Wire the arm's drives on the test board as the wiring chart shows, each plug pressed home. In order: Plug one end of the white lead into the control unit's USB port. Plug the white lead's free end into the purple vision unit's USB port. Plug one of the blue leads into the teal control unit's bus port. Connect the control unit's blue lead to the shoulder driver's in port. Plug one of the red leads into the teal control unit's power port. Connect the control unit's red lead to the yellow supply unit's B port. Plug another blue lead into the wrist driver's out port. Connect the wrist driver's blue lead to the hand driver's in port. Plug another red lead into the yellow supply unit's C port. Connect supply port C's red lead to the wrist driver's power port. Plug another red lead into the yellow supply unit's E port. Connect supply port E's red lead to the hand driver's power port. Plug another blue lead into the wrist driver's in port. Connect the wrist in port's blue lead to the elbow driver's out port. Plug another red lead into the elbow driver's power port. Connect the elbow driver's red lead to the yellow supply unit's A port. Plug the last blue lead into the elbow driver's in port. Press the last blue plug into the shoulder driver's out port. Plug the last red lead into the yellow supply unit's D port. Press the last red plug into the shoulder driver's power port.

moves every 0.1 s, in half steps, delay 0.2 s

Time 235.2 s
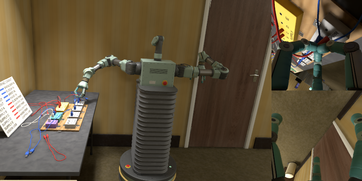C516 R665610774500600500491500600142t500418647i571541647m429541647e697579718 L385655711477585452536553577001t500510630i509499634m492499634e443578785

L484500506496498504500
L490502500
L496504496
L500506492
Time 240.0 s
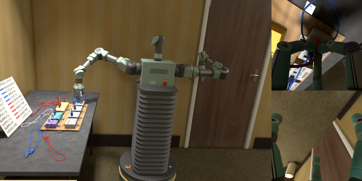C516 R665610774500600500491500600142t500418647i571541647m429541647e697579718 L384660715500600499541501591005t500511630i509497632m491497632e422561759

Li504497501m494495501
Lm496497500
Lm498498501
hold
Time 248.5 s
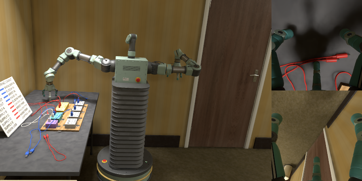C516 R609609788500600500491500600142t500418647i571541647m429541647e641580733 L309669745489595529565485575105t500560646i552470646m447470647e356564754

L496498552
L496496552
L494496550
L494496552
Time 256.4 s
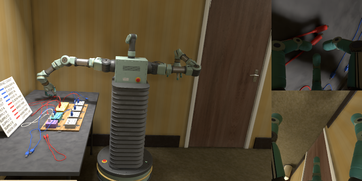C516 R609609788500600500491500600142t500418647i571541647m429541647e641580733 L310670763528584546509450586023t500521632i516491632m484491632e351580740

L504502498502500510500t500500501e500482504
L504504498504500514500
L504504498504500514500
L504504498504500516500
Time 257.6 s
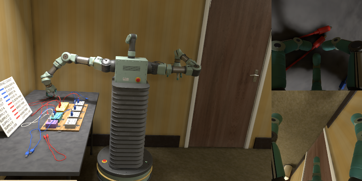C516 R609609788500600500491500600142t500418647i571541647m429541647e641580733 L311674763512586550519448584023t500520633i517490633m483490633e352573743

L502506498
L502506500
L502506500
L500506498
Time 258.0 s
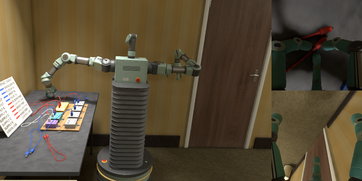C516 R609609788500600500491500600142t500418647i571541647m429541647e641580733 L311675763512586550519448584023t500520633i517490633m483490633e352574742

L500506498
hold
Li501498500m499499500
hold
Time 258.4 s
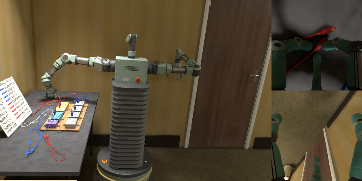C516 R609610788500600500491500600142t500418647i571541647m429541647e641580733 L311676763511586550519449584023t500520633i517491632m483491633e352575742

Lt500494500i496501501m504502500
hold
L502502500
Lt500501500i495501500m504502500
Li495502500m504502500
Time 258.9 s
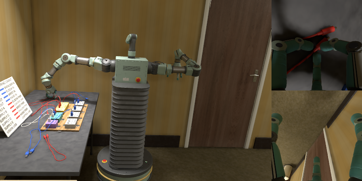C516 R609610788500600500491500600142t500418647i571541647m429541647e641580733 L311676763511586550519449584016t500516633i515493633m486492632e352575742

Li495502500m504502500
Li495501500m504502500
Li494501500m500499500
Lm499499500
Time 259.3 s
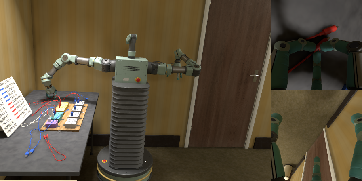C516 R609610788500600500491500600142t500418647i571541647m429541647e641580733 L311676763511586550519449584011t500517632i511496633m490494633e352575742

Li497500500
Lt500498499i497500498m504502498
Lt500496498i495501496m507504496
hold
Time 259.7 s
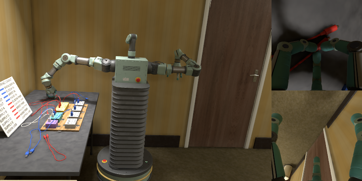C516 R609610788500600500491500600142t500418647i571541647m429541647e641580733 L311676763511586550519449584010t500517633i508497633m489494633e352575742

L502500498
L502494498
L502488498t500498500i494501496
L502484498
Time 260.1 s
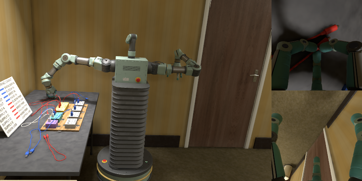C516 R609610788500600500491500600142t500418647i571541647m429541647e641580733 L311677763511586550519449584007t500515631i509497633m491495632e352575742

hold
Lt500499500
hold
hold
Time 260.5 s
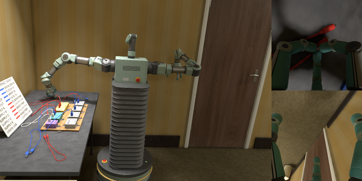C516 R609609788500600500491500600142t500418647i571541647m429541647e641580733 L311675763511586550519449584006t500514631i509497633m491496632e352574743

hold
Li493501496
L502498500t500499500
Lm506502497
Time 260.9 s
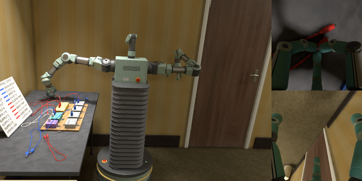C516 R609609788500600500491500600142t500418647i571541647m429541647e641580733 L311675763512586550519448584005t500513631i509497633m491496632e352574743

hold
hold
L500482500i493502496
L500466500t500499500m506503497
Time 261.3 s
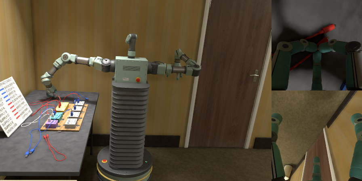C516 R609609788500600500491500600142t500418647i571541647m429541647e641580733 L311675763512586550519448584005t500513631i509497633m491496633e352574743

L502446500
L502440498
L502452498t500499500
hold
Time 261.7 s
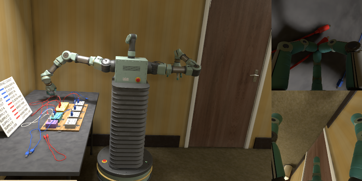C516 R609609788500600500491500600142t500418647i571541647m429541647e641580733 L311669763512586550519448584005t500513631i509498634m491496633e353570744

hold
hold
hold
hold
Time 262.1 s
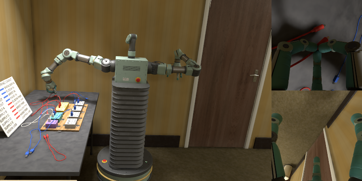C516 R609609788500600500491500600142t500418647i571541647m429541647e641580733 L311664763511586550519448584005t500513631i509498634m491496633e354566746

L502460498t500497499i490503493m509504494e506472504
L502420498498500500500t500495498i488504492m511505493e516442514
L502384500488500502500i488504491m511505492e532414540
L506374496476498502500e546408560
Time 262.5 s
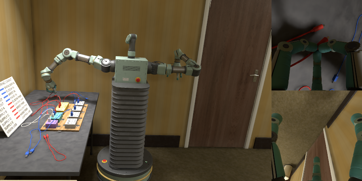C516 R609609788500600500491500600142t500418647i571541647m429541647e641580733 L311661763512586550519448584004t500512631i509498634m492496633e354565746

L516374480466496504500t500497499i487504492m512504492
L530386458462496504500
L546414432462496504500
L558446410462496504500t500497498i487504491m512505492
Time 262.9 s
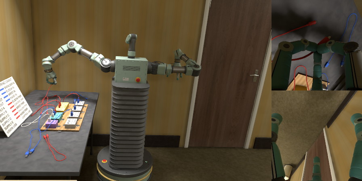C516 R609610788500600500491500600142t500418647i571541647m429541647e641580733 L312639761509593536518462591002t500509630i508499634m492498633e361548755

L566474396460496504500
L568490392460496504500e536492554
L570498392460494504500t500496498
L570500392460494506500
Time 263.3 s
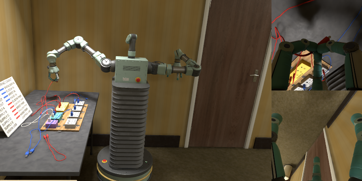C516 R609610788500600500491500600142t500418647i571541647m429541647e641580733 L323630744505599513517486598001t500509630i508499634m492498634e372539767

L568498390460496506500
L568498392460496506500i486504491
L570500390462496506500
L568504392462494506500m513504491e504538532
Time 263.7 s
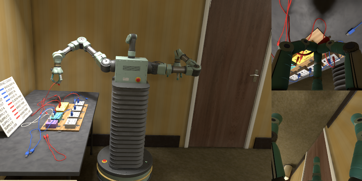C516 R609610788500600500491500600142t500418647i571541647m429541647e641580733 L335630723500599489513511598001t500509630i508499634m492498634e377541776

L566522396462494508500e494546522
L560542404460496508500i486504490e486560518
L546566428462496508500
L530582452466496506500
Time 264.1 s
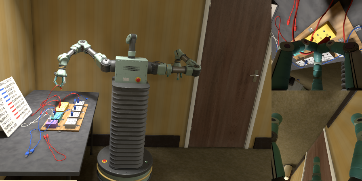C516 R609610788500600500491500600142t500418647i571541647m429541647e641580733 L347633703496594465509535593001t500509631i508499634m492498634e377547781

L518584474
L508570488490498502500
L504544496
hold
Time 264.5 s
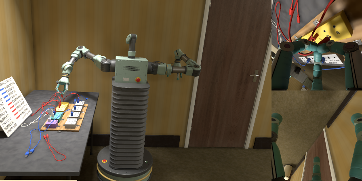C516 R609610788500600500491500600142t500418647i571541647m429541647e641580733 L352647694494586449505551586001t500509631i508499634m492498634e373561783

hold
hold
hold
hold
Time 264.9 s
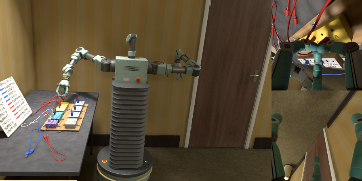C516 R609610788500600500491500600142t500418647i571541647m429541647e641580733 L353651694494585448505552585001t500509631i508499634m492498634e372565783

L498500498
L496500498
hold
hold
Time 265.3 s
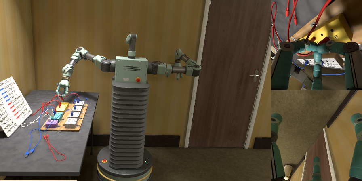C516 R609610788500600500491500600142t500418647i571541647m429541647e641580733 L353651694494585448505552585001t500509631i508499634m492498634e372565783

hold
L498510502494500500500
L496520504488500500500
L496524506486500502500
L496518504490500502500
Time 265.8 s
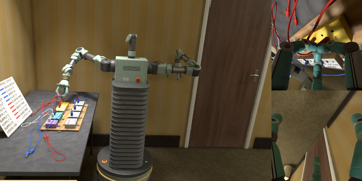C516 R609610788500600500491500600142t500418647i571541647m429541647e641580733 L352651694494585447505553585001t500509631i508499634m492498634e372566783

L500512498
L502508494
L504506490
L506506492
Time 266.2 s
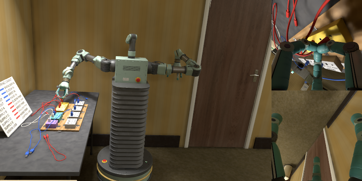C516 R609610788500600500491500600142t500418647i571541647m429541647e641580733 L351655695493581442504559581001t500509631i508499634m492498634e374571786

L506506492
L504506494
L502506494m513505491
L500506496
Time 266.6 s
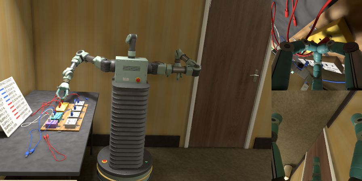C516 R609610788500600500491500600142t500418647i571541647m429541647e641580733 L352656694493581442504559581001t500509631i508499634m492498634e373573786

L498504502
L498502508
L498502512
L500502514
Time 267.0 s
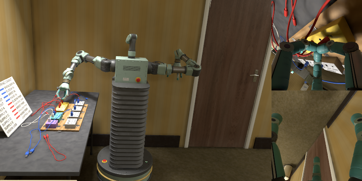C516 R609610788500600500491500600142t500418647i571541647m429541647e641580733 L353657694493581442504559581001t500509630i508499634m492498634e373573785

L500504516t500496498
L500504516502500498500
L498506510514500498500
L498506506528500496500
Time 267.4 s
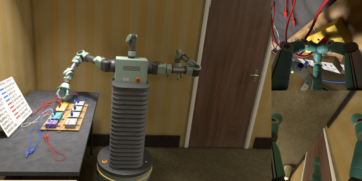C516 R609610788500600500491500600142t500418647i571541647m429541647e641580733 L353657696493581441504559581001t500509631i508498634m492497634e374572787

L498506500538500496500
L498506498542500494500
L498506498542502496500i485506490
L498506498542502496500
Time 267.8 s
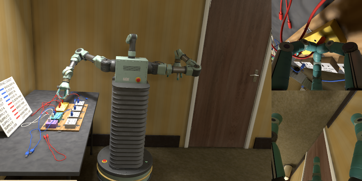C516 R610610788500600500491500600142t500418647i571541647m429541647e641580733 L353657697494588452505548587001t500508631i508498635m492497634e370567781

L498506500542500496500
L498506500542500494500
L498506498542500494500
L500506498540502496500
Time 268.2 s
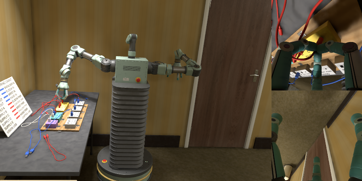C516 R610610788500600500491500600142t500418647i571541647m429541647e641580733 L353657697497597475506525597001t500508631i509498635m492497634e363559767

L500506498528500496500
L500506500516500498500
hold
hold
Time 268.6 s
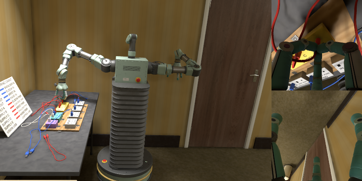C516 R609610788500600500491500600142t500418647i571541647m429541647e641580733 L352657697499600498506502600002t500509631i509499635m491498634e358556754

hold
L500506504t500495496i483506488m516506489
L500508506t500492494i481508485m518508486
L500510506i480508484m519508485
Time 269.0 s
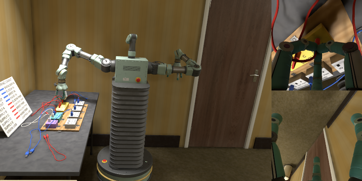C516 R609610788500600500491500600142t500418647i571541647m429541647e641580733 L353657697500600500506500600002t500509631i509499635m491498634e358556753

L500512506
L498516504
L498520504
L498524502
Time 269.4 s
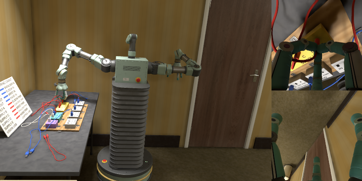C516 R610610788500600500491500600142t500418647i571541647m429541647e641580733 L353657698500600500506500600002t500509631i509498635m491498634e358556753

L500522502
L500524502
L498526502
L498526502
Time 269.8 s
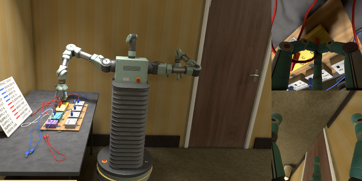C516 R610610788500600500491500600142t500418647i571541647m429541647e641580733 L353659698499600499506501600002t500509631i509499634m491498634e358557753

hold
L498516502
L498508502i481508486m519508486
L498506502t500496497i487504490m513504490
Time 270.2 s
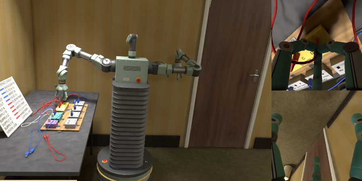C516 R610610788500600500491500600142t500418647i571541647m429541647e641580733 L353659698499600499506501600003t500510631i509499634m491498633e357557753

Lt500504500i499497496m501498496
L500506502t500510502i508492499m493493499
Lt500511503i509491500m491492500
Lt500507502i510492501m491492501
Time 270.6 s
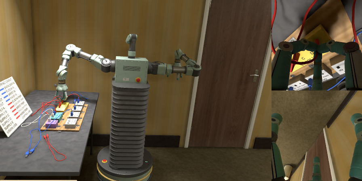C516 R609610788500600500491500600142t500418647i571541647m429541647e641580733 L353659698500600500506500600003t500510630i509498633m491497633e357557752

Li505497500m495496500
Li501499500m499499500
Li499501500
hold
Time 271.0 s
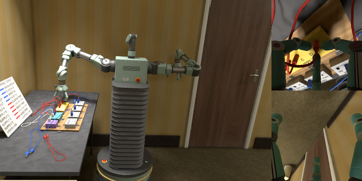C516 R609609788500600500491500600142t500418647i571541647m429541647e641580733 L353660698500600500506500600026t500520633i518489632m482489632e357557752

Lm500501500
Lm500501500
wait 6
L500462498
L500426500500504500500
L494396508504518502500
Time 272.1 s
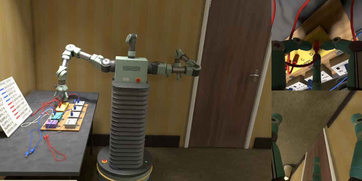C516 R609609788500600500491500600142t500418647i571541647m429541647e641580733 L353660698500600500506500600024t500521633i517490632m482490632e357557752

L486390520510536502500
L470402544514552504500
R500498498 L454426566516560504500
L440456586518562506500
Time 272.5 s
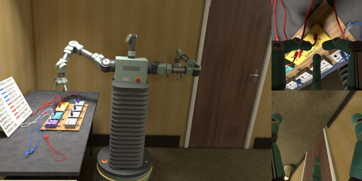C516 R609610788500600500491500600142t500418647i571541647m429541647e641580733 L351642701499600504521496598024t500521633i517490632m482490632e362549757

L432480594518562508500
L430494598518562510500
L430498598518562514500
L430498600516562516500
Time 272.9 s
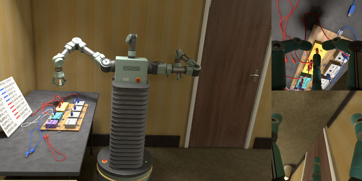C516 R609610788500600500491500600142t500418647i571541647m429541647e641580733 L340634717499599515557488581024t500521633i517490632m482490632e367542762

L430498600516562518500
L430498600516560518500
L430498600518560520500
L430498598518560522500
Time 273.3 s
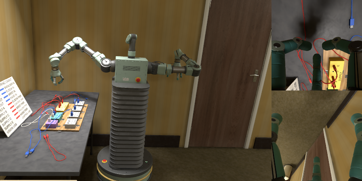C516 R609610788500600500491500600142t500418647i571541647m429541647e641580733 L327634736498597526585488551024t500521633i517490632m482490632e369541765

L430502598516558524500
L432510596516558526500
L436526594516558526500
L446554578516556528500
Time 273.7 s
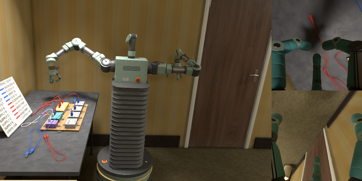C516 R609609788500600500491500600142t500418647i571541647m429541647e641580733 L314634756497593536599498514024t500521633i517490632m482490632e368543764

L458580558516554530500
L476596530514550530500
L488598512512542526500
L498586500508526518500
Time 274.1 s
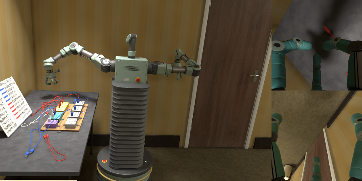C516 R609610788500600500491500600142t500418647i571541647m429541647e641580733 L305645770496588547597515479024t500521633i517490632m482490632e363553763

L500566498
L502538496
hold
hold
